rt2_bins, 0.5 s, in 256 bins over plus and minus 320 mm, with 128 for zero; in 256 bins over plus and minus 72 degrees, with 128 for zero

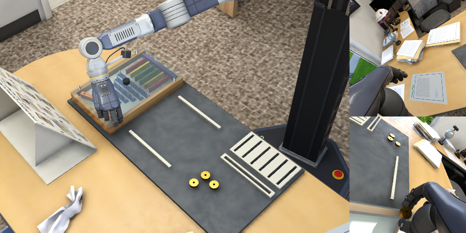R 524 -457 71, 0 -1 -100, 55 84 -1, 25, tips 15 27 124, 24 66 126, 6 67 125, -10 40 66, -22 39 60. L 371 333 413, 0 0 -100, -100 0 0, 96, tips 15 12 123, 21 -106 124, 4 -106 125, -13 -107 122, -28 -104 102. Base. Camera 1179 297 1189, -52 -40 -76, -58 82 -4

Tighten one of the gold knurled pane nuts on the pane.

0 128 128 128 129 128 147 239 128 133 127 128 125 127 128 126 127 128 128 127 128 128 127 128 128 128 128 128 128 0 128 128 128 128 128 128 128 128 128 128 128 128 128 128 128 128 128 128
